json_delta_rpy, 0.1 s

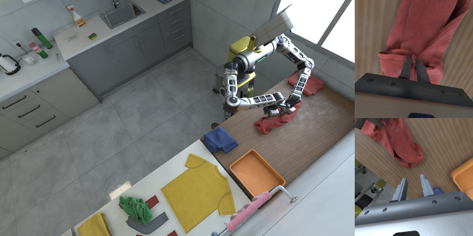R 396 -164 212, 0 0 -100, 86 -50 0, 34. L 415 47 27, 0 -18 -98, -100 0 0, 16. Base. Camera 647 -925 1345, -48 18 -86, 55 82 -14

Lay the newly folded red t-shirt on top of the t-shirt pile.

{"left": {"position": {"x": -0.6, "y": 0.0, "z": 0.1}, "grip": 0.12}}
